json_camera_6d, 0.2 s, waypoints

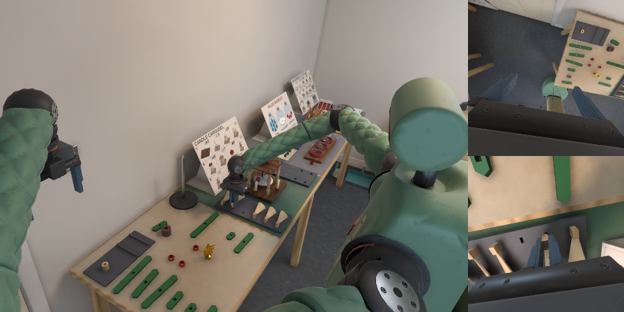R -3 224 1598, -8 87 48, -87 -29 39, 11. L -395 97 733, -6 86 50, 51 -41 76, 110. Base. Camera 1051, 6 -86 -50
{"right": {"position": [-0.003, 0.224, 1.598], "rotation": [-0.478, 0.393, -0.785, -0.875, -0.293, 0.386], "gripper": 0.011}, "left": {"position": [-0.395, 0.097, 0.733], "rotation": [-0.860, -0.300, 0.414, 0.507, -0.406, 0.760], "gripper": 0.110}, "base": [0.000, 0.000, 0.000]}

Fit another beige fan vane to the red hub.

{"right": {"position": [-0.002, 0.214, 1.593], "rotation": [-0.478, 0.392, -0.786, -0.875, -0.293, 0.385], "gripper": 0.000}, "left": {"position": [-0.395, 0.097, 0.733], "rotation": [-0.860, -0.301, 0.413, 0.507, -0.406, 0.760], "gripper": 0.110}, "base": [0.000, 0.000, 0.000]}
